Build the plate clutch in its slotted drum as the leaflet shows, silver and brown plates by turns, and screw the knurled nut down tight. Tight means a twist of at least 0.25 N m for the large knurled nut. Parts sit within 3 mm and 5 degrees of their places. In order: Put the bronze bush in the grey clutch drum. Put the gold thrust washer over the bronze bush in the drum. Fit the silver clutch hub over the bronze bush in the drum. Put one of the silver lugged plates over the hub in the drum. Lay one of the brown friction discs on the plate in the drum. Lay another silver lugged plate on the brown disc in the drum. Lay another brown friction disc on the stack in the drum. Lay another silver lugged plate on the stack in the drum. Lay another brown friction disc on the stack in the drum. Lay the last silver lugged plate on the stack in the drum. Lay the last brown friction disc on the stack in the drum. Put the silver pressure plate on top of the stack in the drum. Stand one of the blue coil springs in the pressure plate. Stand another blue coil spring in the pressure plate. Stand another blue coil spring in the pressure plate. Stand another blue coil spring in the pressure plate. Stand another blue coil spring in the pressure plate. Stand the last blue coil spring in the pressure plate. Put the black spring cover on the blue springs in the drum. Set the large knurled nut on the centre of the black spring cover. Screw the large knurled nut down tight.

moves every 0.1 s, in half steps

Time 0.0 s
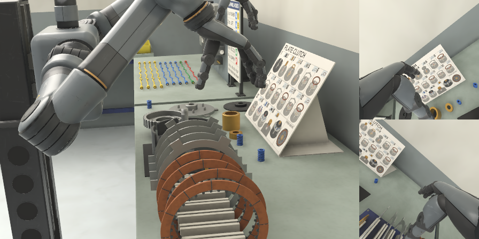C517 R521546476501600500599499514096t517487622i529606624m506607625r482607621e434559451 L538530590500600500401500486096t517513622i529394623m506393625r482393621e474503665

Lr500501500
L504506511t500495502i499506501m500506500r501506500
L511516529t500489502i499511501m500512500r501512500
L518536548t500494502i500503501m500502500r500505500
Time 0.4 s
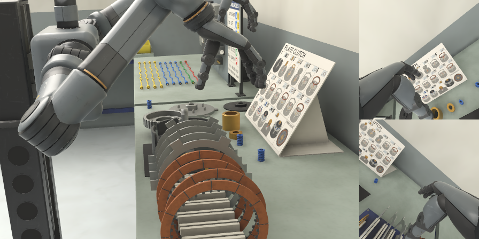C517 R521547476500600500599499514096t517487622i529606624m506607625r482607621e434559451 L539532594500600499401500486086t517505624i528403625m506401625r483402621e473504667

L522560558t500478503i499511502m500507500r500505500
L524574559498500499500t500497500i500503500m500504500
L521580556495500498500t500488501i500507501m500505500
L515584550488498497500t501475498i499513500m500508500
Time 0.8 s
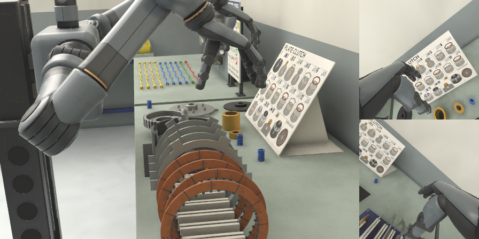C517 R521547476500600500599500514096t517487622i529606624m506607625r482607621e434559451 L545548606501600497401501486069t517493626i528409626m506406625r483405621e470512677

L509590544485498495500t500506499i500497499m500501500
L496594533483498494500t500499499i500501499m500503500
L482596520480498495500t500519498i501491499m500496500
L474596514476500496500t500511498
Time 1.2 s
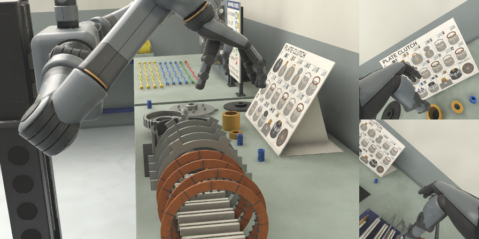C517 R521547476500600500599500514096t517487622i529606624m506607625r482607621e434559451 L543569612505598483401502484071t517495625i528408626m506407625r483405621e463522687

L475596517473502497500
L477596522472502498500i500499499
L478596525472502498500e456534530
L484584521477502498500
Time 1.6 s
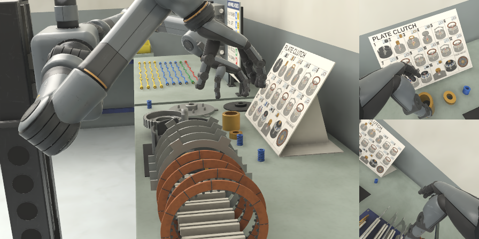C517 R521546477500600500599499514096t517487622i529606624m506607625r482607621e434559451 L539590616506593463401501486079t517501623i528406625m506405625r483405621e453531696

L490566513485502500500
L496542505491500500500
L499516502497500501500
hold
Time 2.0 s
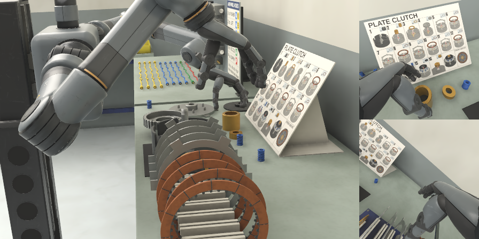C517 R521547476500600500599500514096t517487622i529606624m506607625r482607621e434559451 L538597617506591458401500486079t517501623i528406624m506405625r483405621e450534697

hold
L500500500
L500500500
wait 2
L500516500
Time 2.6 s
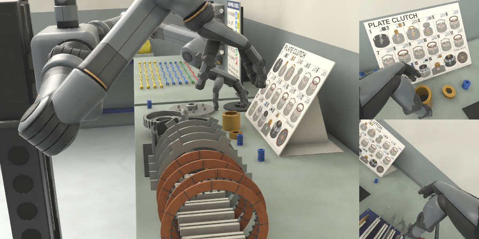C517 R521547476500600500599500514096t517487622i529606624m506607625r482607621e434559451 L538597617506591458401500486079t517501623i528406624m506405625r483405621e451534697

L502534501
L503536499498500499500
L501530498
L500524500
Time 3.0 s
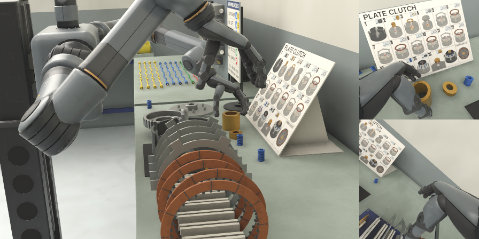C517 R521547476500600500599500514096t517487622i529606624m506607625r482607621e434559451 L538605617506590458401500486079t517501623i528406624m506405625r483405621e452537697

L499522502
hold
L500504500
hold
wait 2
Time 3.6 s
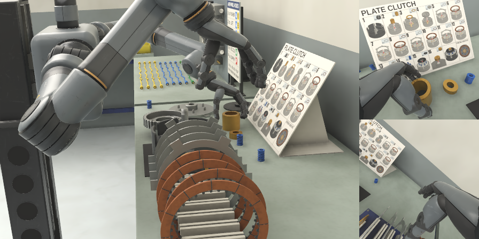C517 R521547476500600500599499514096t517487622i529606624m506607625r482607621e434559451 L538607617506590458401500486079t517501623i528406624m506405625r483405621e452539697

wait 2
Lt500494500i499507500m500505500r500505500
Lt500488500i499512500m500511500r501511500
Lt500488500i499513500m500512500r501512500
Lt500488500i499511500m500512500r501512500
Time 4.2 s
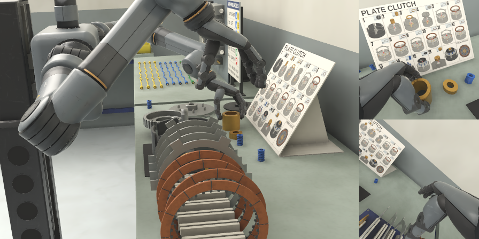C517 R521547476500600500599500514096t517487622i529606624m506607625r482607621e434559451 L538607617506590458401500486057t517490624i527417625m506416625r484416621e452539697

Lt500501500i500501500m500499500r501506500
Lt501486499i499508500m500502499
Lt502469494i499517498m500507498
Lt503458489i498524496m500512498
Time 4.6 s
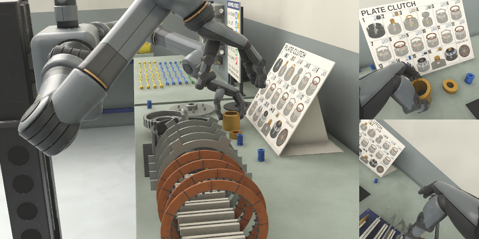C517 R521546476501600500599499514096t517487622i529606624m506607625r482607621e434559451 L538607617506590458401500486053t517487623i527418625m506416624r485421621e452539697

Lt504461490m500512498
Lt505458488i498528494m500516497r500504500
Lr500505500
hold
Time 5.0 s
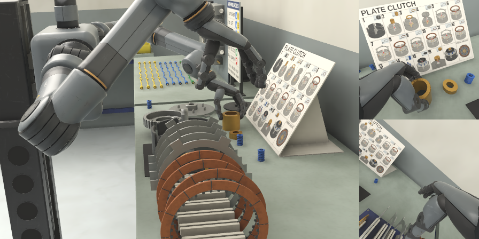C517 R521547476500600500599499514096t517487622i529606624m506607625r482607621e434559451 L538607617506590458401500486053t516487624i527418625m506417624r485425621e452539697

Lt505460488i498527494
L500498500t505462490i498525495m500514497
L500492500t504464491
L500486500t504465492i498524496
L500478500t504467492i498523496m500513498
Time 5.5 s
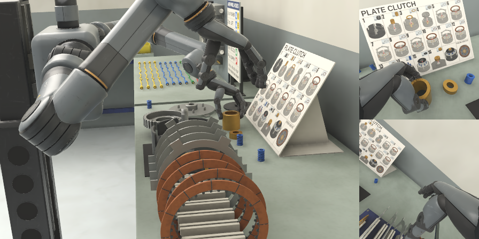C517 R521547476500600500599500514096t517487622i529606624m506607625r482607621e434559451 L538606617505591458401500486053t515487624i527418625m506417625r485425621e452538697

L499464497t505468493i498521497m500512498
L494448493t506470494i498520497
L486430478
L473420453498500499500t505471494
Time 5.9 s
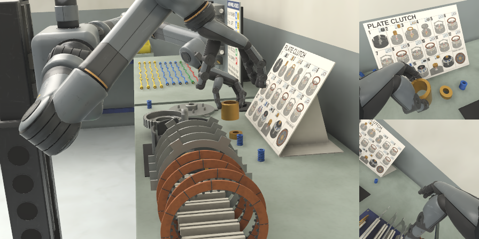C517 R521546477500600500599500514096t517487622i529606624m506607625r482607621e434559451 L536594614506590458401500486053t516487624i527418625m506417625r485425621e451535697

L462422434496500500500i498520497m500511498
L457426426493498501500t504469493i498521497e517472488
L458430422493498501500t505467492i498522496m500512497e525474483
L457436419495500502500e536476474
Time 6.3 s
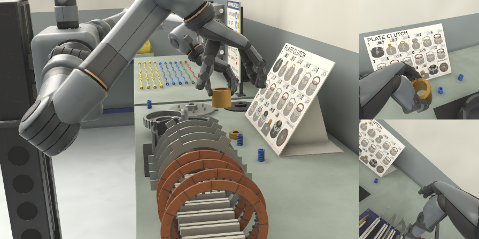C517 R521547476500600500599500514096t517487622i529606624m506607625r482607621e434559451 L528581599506589454401499485053t516487624i527418625m506417625r485425621e455529694

L456442417
L454448413498500499500
L447456413501500498500
L440460414504502500500
